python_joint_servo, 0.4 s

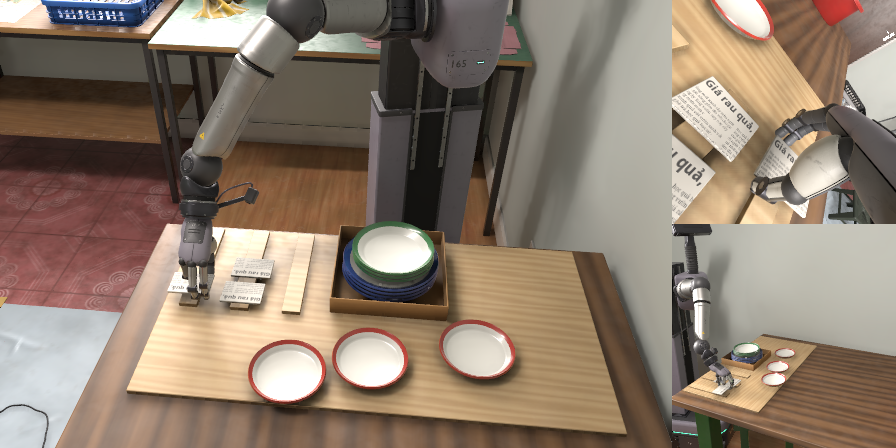R joints 118 41 -36 81 -82 34 60, 416 -542 40, -1 0 -100, 97 -26 0, 47, tips 13 10 104, 20 69 105, 5 71 105, -8 35 52. Torso joints 742. Base. Camera 1228 -450 796, -77 13 -62, 16 99 1
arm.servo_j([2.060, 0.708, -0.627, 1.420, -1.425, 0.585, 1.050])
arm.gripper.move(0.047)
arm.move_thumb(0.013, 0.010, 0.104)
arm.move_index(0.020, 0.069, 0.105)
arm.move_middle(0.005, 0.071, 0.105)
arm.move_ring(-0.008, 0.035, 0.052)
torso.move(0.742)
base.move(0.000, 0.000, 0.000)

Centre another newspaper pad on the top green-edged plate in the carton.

arm.servo_j([2.282, 0.559, -0.713, 1.690, -1.368, 0.567, 0.998])
arm.gripper.move(0.032)
arm.move_thumb(0.012, 0.013, 0.104)
arm.move_index(0.020, 0.066, 0.105)
arm.move_middle(0.005, 0.070, 0.105)
arm.move_ring(-0.008, 0.035, 0.051)
